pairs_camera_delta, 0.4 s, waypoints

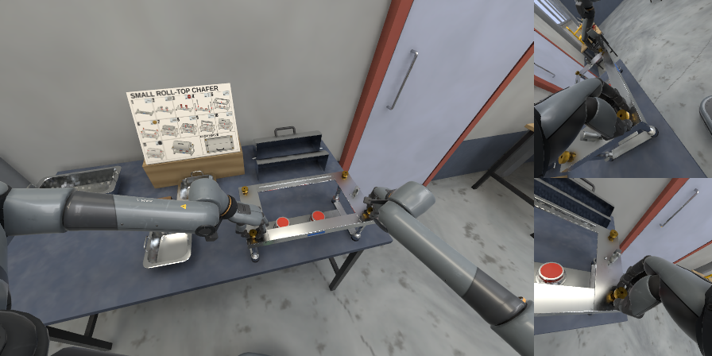R 359 112 714, -1 70 71, 29 -68 67, 17, tips 17 31 123, 25 67 125, 6 63 124, -13 42 57. L -47 174 655, -1 69 72, -97 16 -16, 17, tips 17 -33 122, 25 -65 124, 6 -67 124, -13 -42 57. Base. Camera 779, 0 -70 -71

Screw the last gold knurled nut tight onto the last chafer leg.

R: position x=+2 y=-1 z=+1 rotation rx=+0.4 ry=+20.5 rz=+20.8 grip=-15 thumb thumb_x=+1 thumb_y=+10 thumb_z=-3 index index_x=-1 index_y=-7 index_z=-2 middle middle_x=+0 middle_y=-3 middle_z=-1 ring ring_x=+0 ring_y=+1 ring_z=-1 | L: position x=-2 y=-1 z=+1 rotation rx=-0.2 ry=+19.8 rz=+21.0 grip=-15 thumb thumb_x=+1 thumb_y=-15 thumb_z=-5 index index_x=-1 index_y=+10 index_z=-3 middle middle_x=+0 middle_y=+10 middle_z=-3 ring ring_x=+0 ring_y=+0 ring_z=+0 | base forward=+0 left=+0 turn_left=+0.0
